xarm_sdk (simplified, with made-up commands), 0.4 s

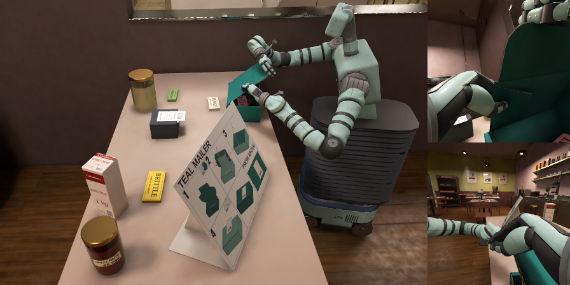R 466 158 236, -67 39 -62, 29 92 27, 0, tips 12 35 104, 18 43 106, 3 41 105. L 587 201 162, 55 -71 -44, -68 -7 -73, 1, tips 12 -32 103, 18 -46 103, 5 -46 104. Base. Camera 457 1556 851, 17 -79 -59, -98 -20 -1
right.set_servo_cartesian([466.1, 158.3, 235.5, 156.6, -47.2, -179.7])
right.set_gripper_position(0)
right.move_thumb(11.7, 35.5, 104.2)
right.move_index(18.3, 42.5, 105.6)
right.move_middle(3.3, 41.4, 105.3)
left.set_servo_cartesian([586.9, 201.4, 161.6, -120.9, -31.3, -124.7])
left.set_gripper_position(10)
left.move_thumb(12.2, -32.2, 103.1)
left.move_index(17.6, -46.0, 102.9)
left.move_middle(4.5, -45.7, 104.5)
base.move(0.0, 0.0, 0.0)

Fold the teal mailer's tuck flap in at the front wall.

right.set_servo_cartesian([460.8, 157.1, 196.1, 154.9, -33.9, -178.6])
right.set_gripper_position(4)
right.move_thumb(12.4, 38.3, 103.2)
right.move_index(17.9, 40.0, 104.7)
right.move_middle(3.5, 40.2, 104.2)
left.set_servo_cartesian([587.9, 201.3, 161.3, -121.0, -31.5, -124.6])
left.set_gripper_position(0)
left.move_thumb(13.3, -52.4, 94.0)
left.move_index(17.4, -39.0, 100.1)
left.move_middle(4.5, -31.8, 97.5)
base.move(0.2, 0.0, 0.0)
